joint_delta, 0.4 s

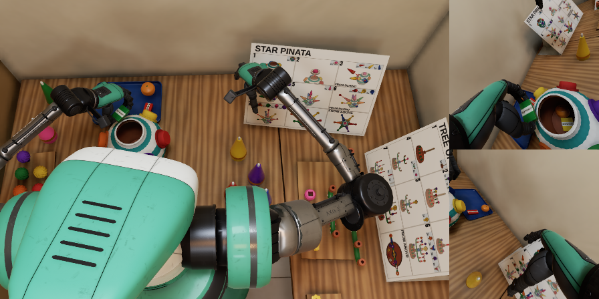R joints 36 64 -29 122 61 -73 23, 462 -233 303, 0 -1 -100, 94 34 0, 96, tips 15 -12 123, 23 106 124, 6 106 125, -10 40 66, -21 39 60. L joints 41 56 -48 117 60 -61 11, 454 141 222, 0 -2 -100, -77 64 -1, 45, tips 15 -13 124, 23 -73 126, 6 -73 125, -10 -42 57, -22 -42 51. Torso joints 346. Base. Camera -131 -160 1312, 38 0 -92, -2 -100 0

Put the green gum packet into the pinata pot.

R501499499500499499500500t500500500i500500500m500500500r500501500l501500500 L477528490578515502455485t501486498i499507499m501507498r499499499l500500500 B500500500
